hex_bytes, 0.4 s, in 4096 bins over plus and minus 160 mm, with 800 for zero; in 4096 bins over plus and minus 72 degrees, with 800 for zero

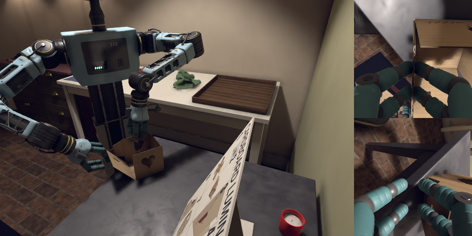R -296 513 635, 53 76 38, 61 -65 45, 13, tips 19 -14 131, 19 15 131, -19 14 131, -19 -14 131. L -174 463 711, -16 98 -13, 50 -3 -87, 0, tips 18 6 130, 19 -5 130, -19 -6 130, -19 5 130. Base. Camera 567, -2 47 88, 100 3 0

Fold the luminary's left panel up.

79C8D389D81F85D799E3A800800800800800800800800800800800800800800800800800800FF6800800800800800800800800800800800800800800800
